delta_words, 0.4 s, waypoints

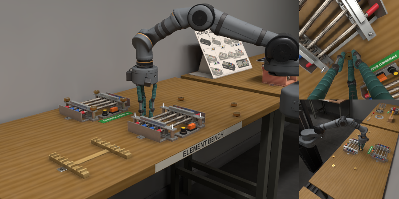R -21 471 1338, 0 100 0, -65 0 -76, 25. Base. Camera 487, 0 29 96, 100 1 0

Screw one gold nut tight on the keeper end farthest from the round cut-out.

R right 3 up 64 away 1 ccw 5 close 24
